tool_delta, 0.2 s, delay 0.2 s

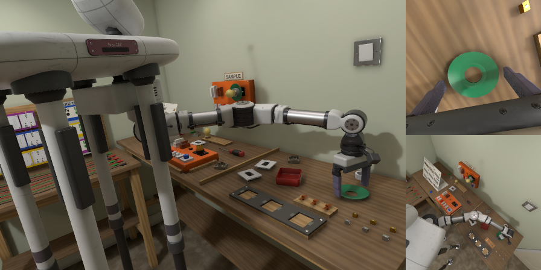R 437 440 738, 0 100 0, -94 0 -35, 110. Base. Camera 465, -3 26 96, 99 13 0

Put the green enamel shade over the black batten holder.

R501500509500500500501 B500500500
